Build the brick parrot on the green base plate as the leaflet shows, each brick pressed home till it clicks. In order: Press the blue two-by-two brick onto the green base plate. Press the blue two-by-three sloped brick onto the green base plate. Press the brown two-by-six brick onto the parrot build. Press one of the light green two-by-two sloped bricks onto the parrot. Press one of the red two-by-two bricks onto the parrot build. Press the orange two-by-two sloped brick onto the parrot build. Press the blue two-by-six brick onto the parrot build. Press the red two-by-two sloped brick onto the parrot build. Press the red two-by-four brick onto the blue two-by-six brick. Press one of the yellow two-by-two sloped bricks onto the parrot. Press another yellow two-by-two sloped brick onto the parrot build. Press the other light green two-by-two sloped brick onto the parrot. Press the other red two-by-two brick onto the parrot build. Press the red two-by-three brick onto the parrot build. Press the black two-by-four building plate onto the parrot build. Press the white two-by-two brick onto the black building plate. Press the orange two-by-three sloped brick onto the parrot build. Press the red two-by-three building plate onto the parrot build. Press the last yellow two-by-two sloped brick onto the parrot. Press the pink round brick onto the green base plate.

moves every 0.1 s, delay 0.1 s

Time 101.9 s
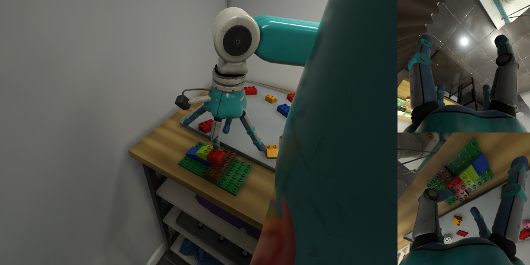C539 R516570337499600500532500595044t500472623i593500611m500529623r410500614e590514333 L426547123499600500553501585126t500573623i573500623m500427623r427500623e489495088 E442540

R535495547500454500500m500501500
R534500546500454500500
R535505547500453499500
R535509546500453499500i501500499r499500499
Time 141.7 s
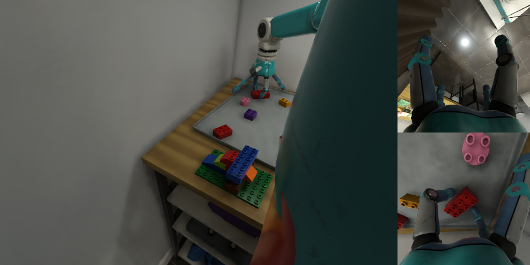C539 R556588415501600500487500599039t500474623i596500608m500527623r404500608e568508349 L426547123499600500553501585126t500573623i573500623m500427623r427500623e489495088 E442540

Rt500505500m500494500
Rt500505500m500495500
Rt500505500m500494500
Rm500497500
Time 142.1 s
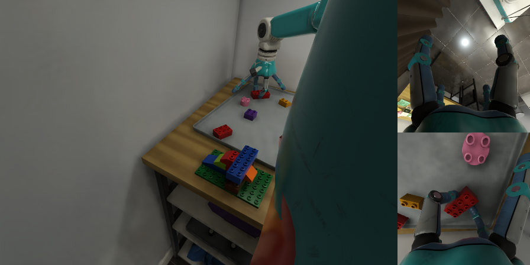C539 R556588415501600500487500599029t500479623i596500608m500522624r404500608e568508349 L425547123499600500553501585126t500573623i573500623m500427623r427500623e489495088 E442540

Rt500509496i498500502m500486494r502500502
Rt500518490i495500504m500473484r505500504
Rt500524484m500465475
R500494500t500523485i495500504m500466476r505500504
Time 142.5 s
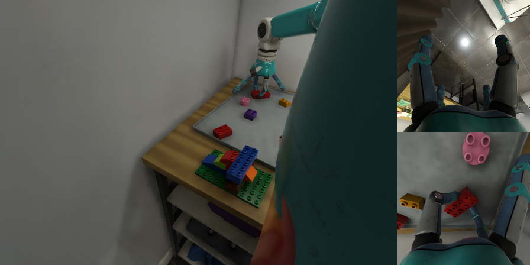C539 R557588415501600500487500599025t500481623i593500611m500520623r408500612e568508349 L425547123499600500553501585126t500573623i573500623m500427623r427500623e489495088 E442540

R500484500t500523486i495500504r505500504
R498472496500501500500i495500504m500465476r505500504
R492462487500504500500i494500504r506500504
R483462473500507500500i494500504r506500504
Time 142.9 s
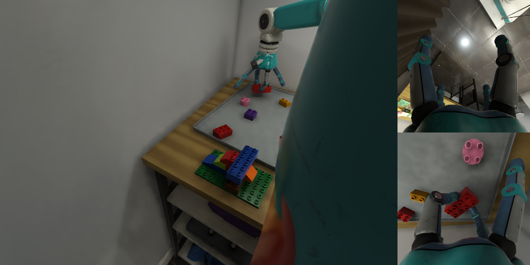C539 R555578412501600500490500599025t500482622i587500616m500520623r413500616e578504347 L426547123499600499553501585126t500573623i573500623m500427623r427500623e489495088 E442540

R472471459500510500500i494500504r506500504
R466480450499513501500i494500503r506500503
R464483448499514501500
R463484447499514500500
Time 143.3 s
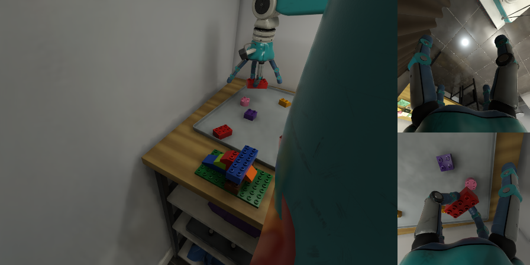C539 R542568393501600500507500600025t500482622i580500620m500520623r420500620e590501342 L425547123499600499553501585126t500573623i573500623m500427623r427500623e489495088 E442540

R463485446499514500500i496500502r504500502
R463486446500514501500
R463488447500514501500
R463492447499514500500
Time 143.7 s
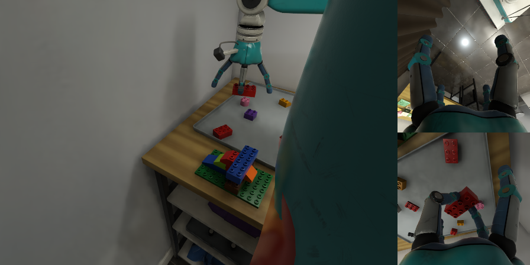C539 R526562370500600501528499596025t500482622i576500622m500520623r424500622e591505339 L425547123499600499553501585126t500573623i573500623m500427623r427500623e489495088 E442540

R463497447499514500500
R464502449500514500500
R467504452500513501500
R471504458499511501500e476523496
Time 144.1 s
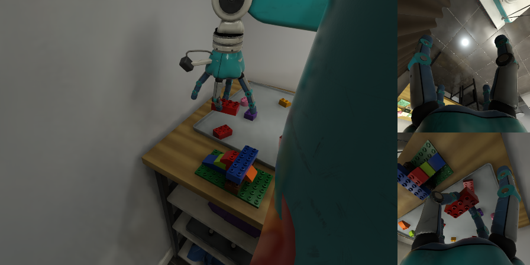C539 R511563348500600501546499589025t500482622i576500622m500520623r424500622e582516338 L426547123499600500553501585126t500573623i573500623m500427623r427500623e489495088 E442540

R476503466499509500500e478512502
R482503474500508500500e482505505
R487502482500505500500
R493501489499503500500
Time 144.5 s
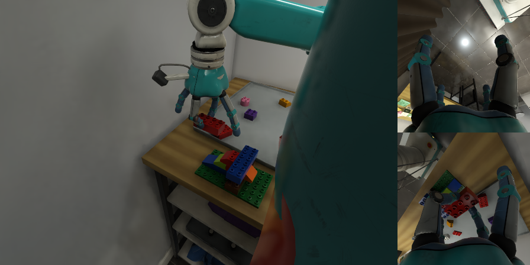C539 R502564336500600500556500583025t500482622i576500622m500520623r424500622e574520338 L426547123499600500553501585126t500573623i573500623m500427623r427500623e490495088 E442540

R497499495
hold
hold
hold
B496500500
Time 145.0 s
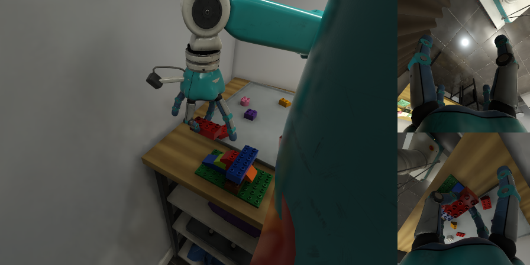C539 R501564335500600500557500582025t500482622i576500622m500520623r424500622e573521338 L426547123499600500553501585126t500573623i573500623m500427623r427500623e489495088 E442540

B484500500
B469500500
R504497498501500501500 B458500500
B456500500
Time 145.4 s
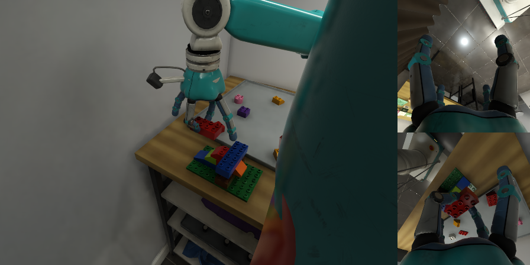C539 R502564335500600500557500582025t500482622i576500622m500520623r424500622e573521338 L425547123499600499553501585126t500573623i573500623m500427623r427500623e489495088 E442540

B461500499
B474500499
hold
hold
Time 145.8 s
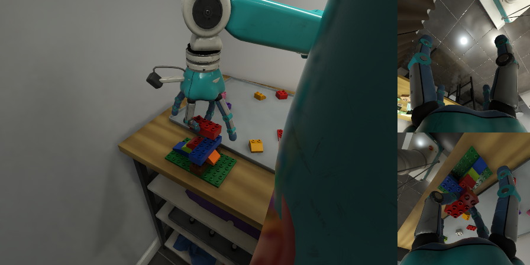C539 R501564335499600500557500582025t500482622i576500622m500520623r424500622e572521338 L425547123499600500553501585126t500573623i573500623m500427623r427500623e489495088 E442540

R498500501
hold
hold
hold
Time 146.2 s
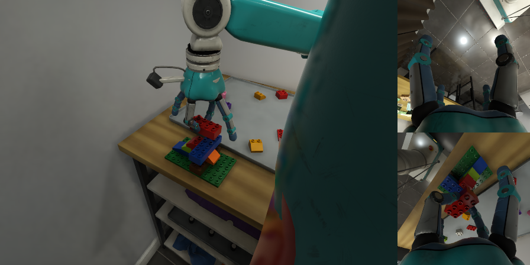C539 R501564335499600500557500582025t500482622i576500622m500520623r424500622e573521338 L425547123499600500553501585126t500573623i573500623m500427623r427500623e489495088 E442540

hold
R500506500 B500500500
R502511499
R502512498
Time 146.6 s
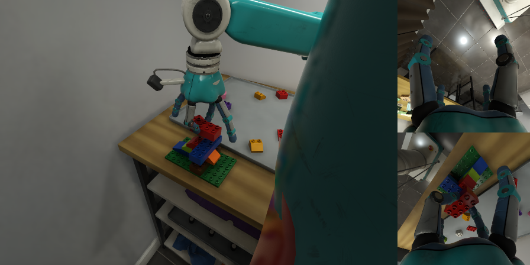C539 R502567335500600500557500582025t500482622i576500622m500520623r424500622e573521337 L425547123499600500553501585126t500573623i573500623m500427623r427500623e489495088 E442540

R501510500
R500506500
hold
R501500500
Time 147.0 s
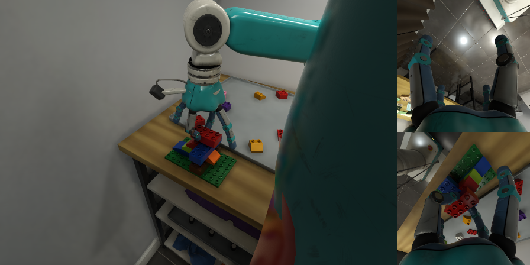C539 R502570335500600500557500582025t500482622i576500622m500520623r424500622e574522336 L426547123499600500553501585126t500573623i573500623m500427623r427500623e489495088 E442540

hold
hold
R500499500
hold
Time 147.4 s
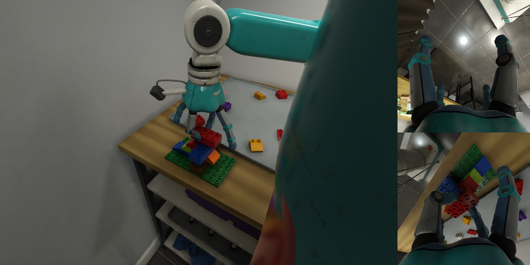C539 R502570335500600500557500582025t500482622i576500622m500520623r424500622e574522336 L426547123499600500553501585126t500573623i573500623m500427623r427500623e489495088 E442540

hold
R500500499500500499500
R500501497500499498500
R499502496
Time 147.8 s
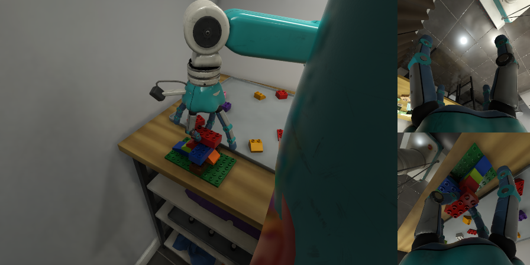C539 R502571334501600500556499583025t500482622i576500622m500520623r424500622e573522336 L426547123499600500553501585126t500573623i573500623m500427623r427500623e489495088 E442540

R499502497501499499500
R500502499
R500502500500500500500t500522488m500465475
R500503500
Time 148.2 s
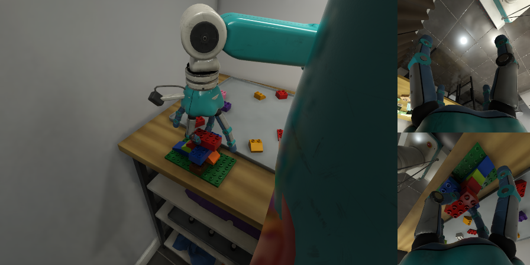C539 R502572333502600501556498583025t500482622i576500622m500520623r424500622e573523336 L426547123499600500553501585126t500573623i573500623m500427623r427500623e489495088 E442540

R500503500
R500504500
R501506500
R501508500
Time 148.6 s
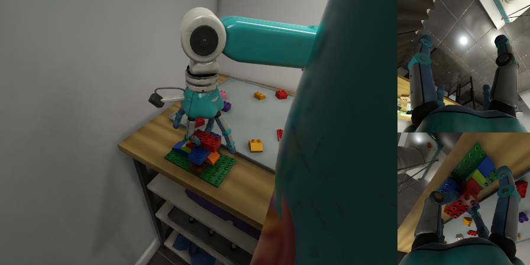C539 R502573334501600501556498583025t500481623i576500622m500519622r424500622e573523336 L425547123499600500553501585126t500573623i573500623m500427623r427500623e489495088 E442540

R501509500
R501510500t500523486m500467477
R501512500t500524485m500467478
R501514500
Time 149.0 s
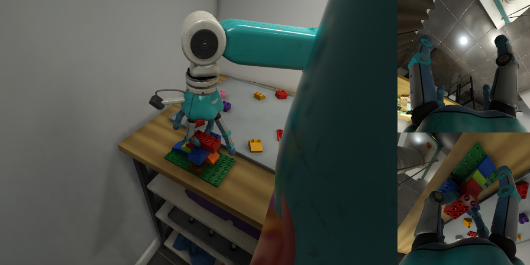C539 R502574334501600501556498583024t500482621i576500622m500520622r424500622e573524335 L425547123499600500553501585126t500573623i573500623m500427623r427500623e489495088 E442540

R500500501500500500500
hold
hold
hold
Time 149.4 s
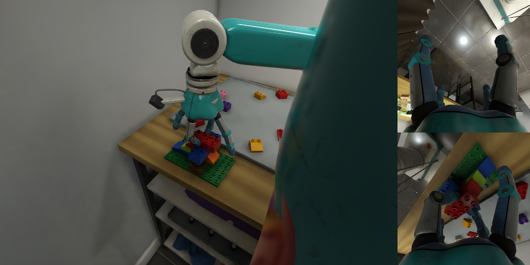C539 R502574334501600501556498583025t500482621i576500622m500521622r424500622e573524335 L426547123499600500553501585126t500573623i573500623m500427623r427500623e489495088 E442540

hold
hold
R501500500499500499500t500520489m500468481
R501499501t500510496m500484494
